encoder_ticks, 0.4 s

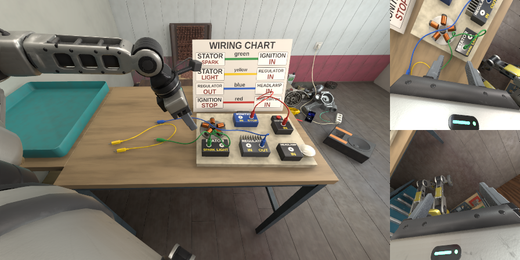R joints 157 82 -121 122 -63 115 -136, 280 -350 324, 0 0 -100, 0 -100 0, 110. L joints 103 71 -106 123 89 -60 6, 416 222 153, 28 -29 -91, -73 -68 -1, 52. Torso joints 398. Base. Head 29 46. Camera 111 39 473, 61 33 -72, 48 -88 0
3837,2981,670,3436,1337,3359,499,110,3220,2852,838,3450,3056,1363,2113,52,398,0,0,2048,2374,2569

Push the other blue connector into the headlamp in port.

3837,2980,671,3435,1337,3359,499,110,3260,2710,833,3171,3158,1043,1931,52,398,0,0,2048,2374,2569
